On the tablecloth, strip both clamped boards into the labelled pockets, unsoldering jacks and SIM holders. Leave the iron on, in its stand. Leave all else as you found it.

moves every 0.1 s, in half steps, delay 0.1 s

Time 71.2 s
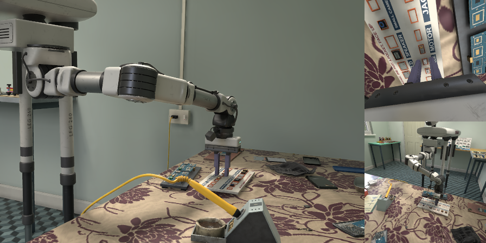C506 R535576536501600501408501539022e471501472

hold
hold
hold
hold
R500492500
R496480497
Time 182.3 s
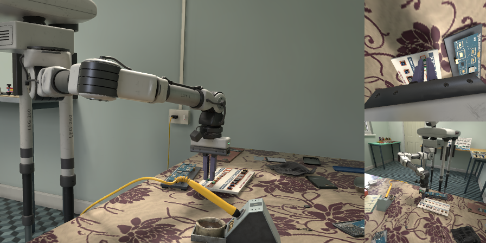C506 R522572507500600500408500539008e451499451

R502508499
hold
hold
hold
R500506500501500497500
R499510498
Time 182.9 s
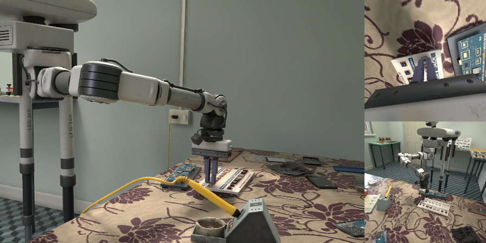C506 R523574507501600500408501539008e452501451

R499512498
R500508500500500500513
R500504500
hold
hold
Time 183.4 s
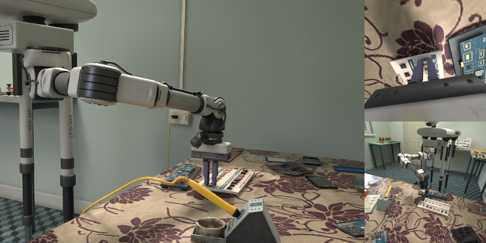C506 R523576507502600501408501539019e451502451

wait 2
R500492500
R497484504
R485470514500498500500
R471464531501494502500e497476499
R452470551501490502500e502476504
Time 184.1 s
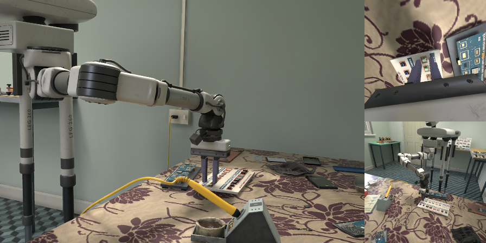C506 R522573508502600501408501538021e451500451

R438484568499488503500e505486504
R428492575500486504500e508492507
R430496574502486504500e513494512
R441502561501488502500e512498510
R456508545501492502500e512502510
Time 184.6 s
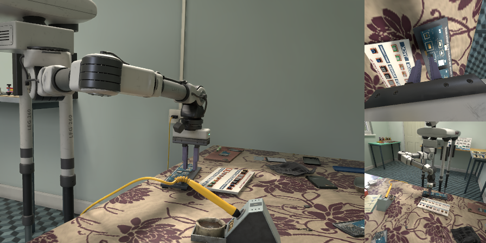C506 R506568525500600501404499528021e452496452

R475512526501496502500
R490512512501498502500
hold
R500502500
hold
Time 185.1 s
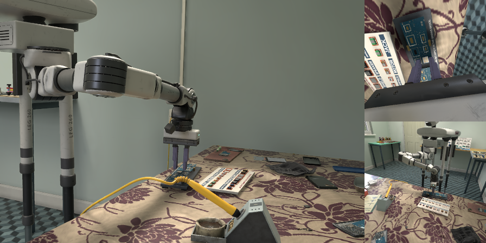C506 R500570531499600501403498524021e454497453

hold
R498506501500502500500
R498512501498504501500
R498514501
R500510500
hold
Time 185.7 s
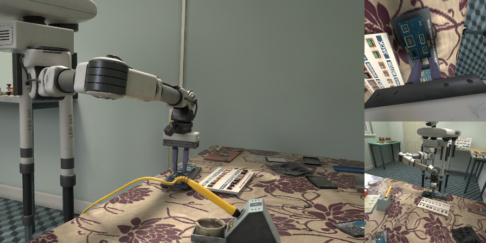C506 R500572532498600501403498526021e455498454

hold
R500500500500500500492
hold
hold
hold
R500500500500500500494
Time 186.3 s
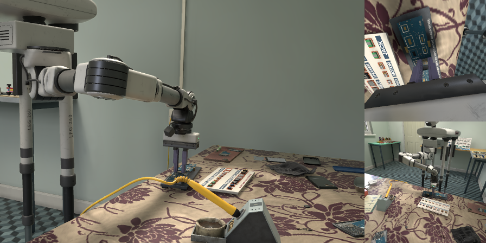C506 R500573532498600501403498526014e455499454

hold
R500500500500500500494
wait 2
R500492500
R504482503
R523474511500502500500
R547474521499504498500
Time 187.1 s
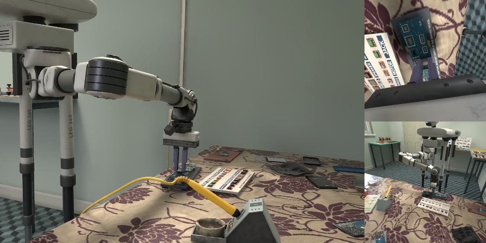C506 R500571532498600501403498526014e455498454

R573484533499506498500e542492544
R591494541501508497500e551498557
R598500547501510497500e556508566
R598502547500510496500e552512568
R600504546500510496500e552512577
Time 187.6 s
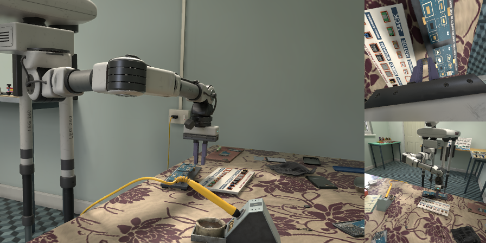C506 R519567540499600501405499532014e466497466

R596510543500510496500e544512574
R578516534
R555526524501504497500
R529524512
R512518505
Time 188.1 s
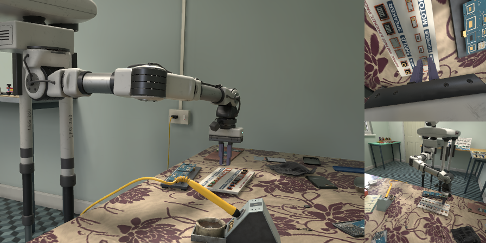C506 R540571550501600501408500538014e477501484

hold
hold
hold
R497508499
R496516502498502501500
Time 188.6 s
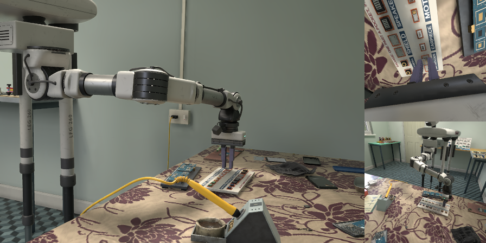C506 R541573551502600501408501539014e478503485

R496516502
R498508501500500500511
hold
R500502500
hold
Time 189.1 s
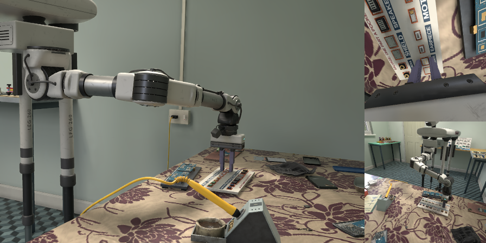C506 R541576551501600501408501539025e478504485

hold
hold
R500490500
R496482502500500500496
R479470506501496502500
R454464512499494503500e491472482
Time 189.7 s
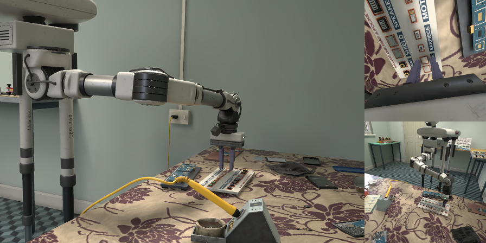C506 R540574551501600501408501539025e478504485

R427470519499490503500e487472475
R406484528501486502500e485482471
R398494529501484502500e487492475
R398496529499486503500e489494479
R413502524499488503500e492496488
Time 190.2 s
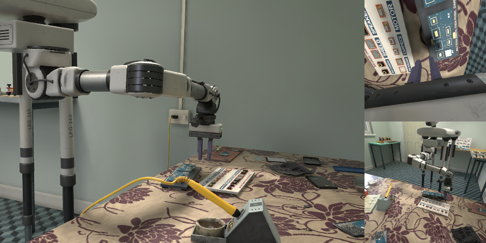C506 R519568557500600501404500528021e475498479

R436510519501490502500e496500493
R463512510501494502500
R483508506
hold
hold
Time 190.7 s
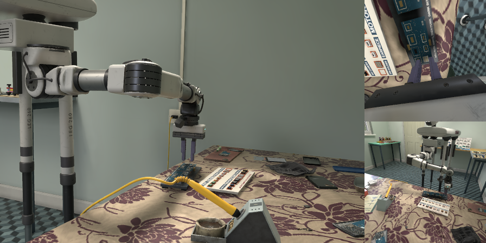C506 R506570561499600501403499523021e474498477

hold
R499508498499500503500
R497514499499502503500
R497514499
R498510501
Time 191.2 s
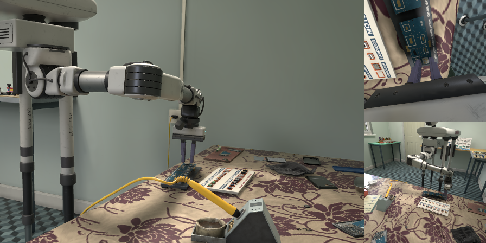C506 R506572561498600500403498524021e474500477

R500506500
hold
R500500500500500500492
hold
hold
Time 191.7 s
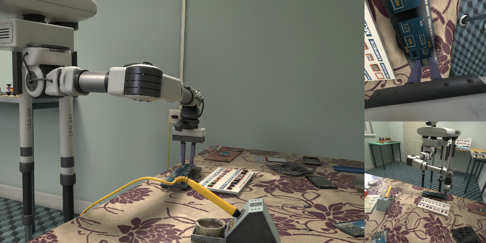C506 R506573561498600500403498524020e474500477

R500500500500500500494
hold
R500500500500500500494
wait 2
R500492500
R504482500
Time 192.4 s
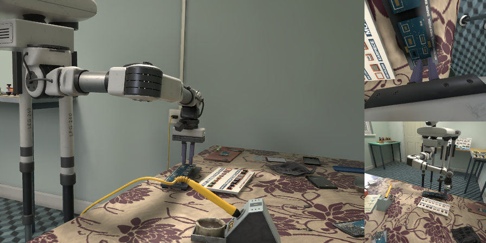C506 R506573561498600500403498524014e474500477

R529474499500504500500
R558474495499508498500
R587484494501510497500e513492525
R605496491501512497500e517500534
R614504489501514497500e519504542
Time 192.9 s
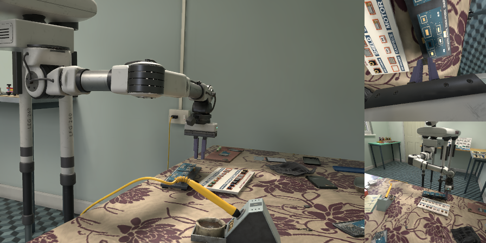C506 R520568560498600501404498529014e475499480

R610510491500514496500
R591518494500512496500
R567524495500508496500
R537526497499504498500
R515518499
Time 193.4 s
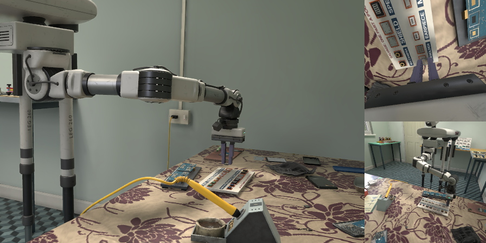C506 R543572558500600501408500539014e480502491

R504510498
hold
hold
hold
R500506500
R500510500
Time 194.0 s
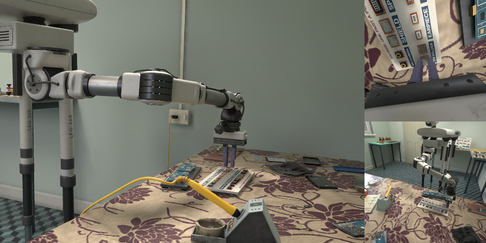C506 R544574558500600500408500539014e481504492

R498512501
R498508501502500499513
hold
hold
hold
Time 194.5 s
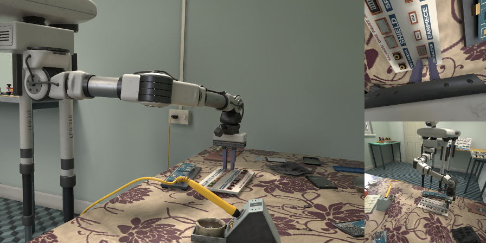C506 R543576558501600501408500539023e481505492

hold
hold
R500494500
R500484500
R498466501
R494446501
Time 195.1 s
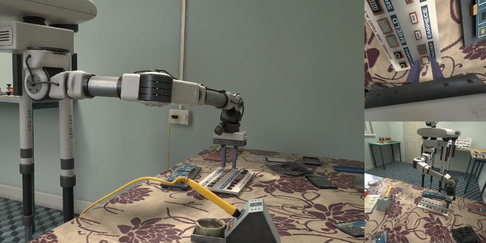C506 R543574558501600501408500539027e481505492

R483426506e495460491
R472416512e493448490
R468422516
R469436514
R476456510
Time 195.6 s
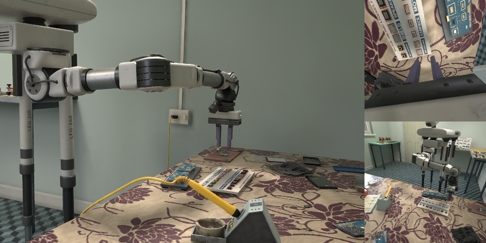C506 R538555560501600501408501539027e479495489

R483470506
R491482505
R496490502
R498496501
hold
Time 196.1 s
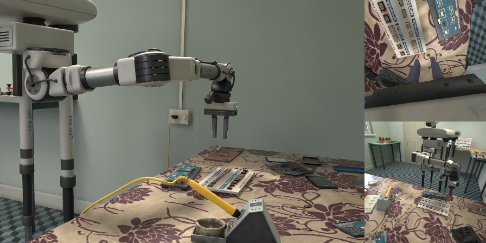C506 R534548562501600501408500539027e478491489

hold
hold
hold
hold
hold
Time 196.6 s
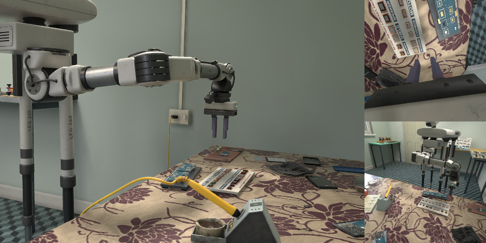C506 R534548562501600501408500539027e478491489

hold
hold
hold
hold
hold
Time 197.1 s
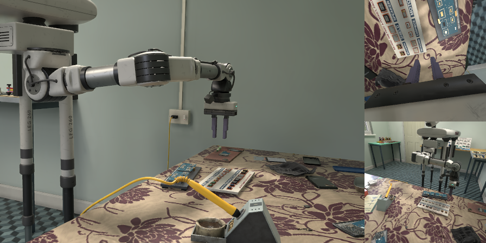C506 R534548562501600501408500539027e478491489

done
